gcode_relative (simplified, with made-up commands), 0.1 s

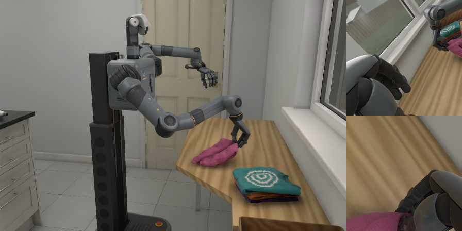R 595 -22 90, -33 -13 -94, 87 33 -35, 0, tips 14 45 121, 24 56 125, 6 58 126, -13 49 121. L 391 453 307, 25 -23 -94, -69 64 -34, 35, tips 16 -21 124, 26 -73 125, 6 -73 125, -15 -73 121. Base. Camera 626 -1461 614, -23 94 -26, 97 24 0

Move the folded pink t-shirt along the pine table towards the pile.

T1 G91 G1 X1.8 Y0.7 Z-2.1
T2 G91 G1 X0.0 Y0.0 Z0.0 A0.0 B0.0 C0.0 S35.2
